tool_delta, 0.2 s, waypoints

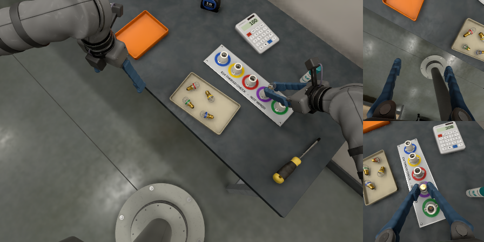R 296 670 298, -35 79 50, 83 1 56, 20. L -173 578 296, 0 100 0, 89 0 -45, 124. Camera 1531, 0 96 28, 100 0 0

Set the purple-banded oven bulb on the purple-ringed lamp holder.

R496500505500500500494
